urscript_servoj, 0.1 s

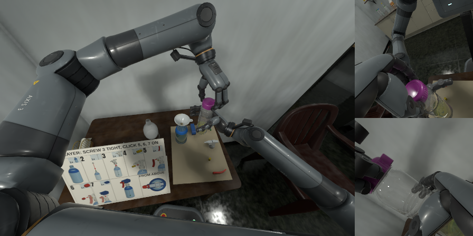R joints 6 57 -24 129 114 -19 32, 472 -34 299, -17 98 -1, 98 17 -3, 96, tips 19 -20 119, 28 97 125, 6 97 124, -17 97 121. L joints 91 39 -60 91 129 -84 -59, 467 -74 394, 0 -1 -100, 69 73 0, 39, tips 17 -20 124, 26 -75 124, 6 -75 125, -14 -42 56. Torso joints 699. Base. Head 6 49. Camera 128 8 681, 66 7 -75, 10 -100 0
servoj([0.1001, 0.9872, -0.4133, 2.2467, 1.9904, -0.3359, 0.5592]) # right
rq_move(0) # right
set_thumb([0.019, -0.020, 0.119]) # right
set_index([0.028, 0.097, 0.125]) # right
set_middle([0.006, 0.097, 0.124]) # right
set_ring([-0.017, 0.097, 0.121]) # right
servoj([1.5878, 0.6739, -1.0501, 1.5843, 2.2568, -1.4735, -1.0257]) # left
rq_move(152) # left
set_thumb([0.017, -0.020, 0.124]) # left
set_index([0.026, -0.075, 0.124]) # left
set_middle([0.006, -0.075, 0.125]) # left
set_ring([-0.014, -0.042, 0.056]) # left
set_torso([0.699])
set_base([0.000, 0.000, 0.0000])
set_head([0.0996, 0.8486])

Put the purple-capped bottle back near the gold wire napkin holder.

servoj([0.0558, 0.9676, -0.3379, 2.2261, 2.0364, -0.4080, 0.5153]) # right
rq_move(15) # right
set_thumb([0.019, -0.008, 0.123]) # right
set_middle([0.006, 0.098, 0.124]) # right
set_ring([-0.018, 0.097, 0.121]) # right
servoj([1.5876, 0.6733, -1.0494, 1.5842, 2.2578, -1.4730, -1.0251]) # left
rq_move(192) # left
set_thumb([0.019, -0.042, 0.118]) # left
set_index([0.025, -0.065, 0.122]) # left
set_middle([0.006, -0.063, 0.121]) # left
set_ring([-0.013, -0.043, 0.056]) # left
set_base([0.000, 0.000, -0.0003])
set_head([0.1009, 0.8477])
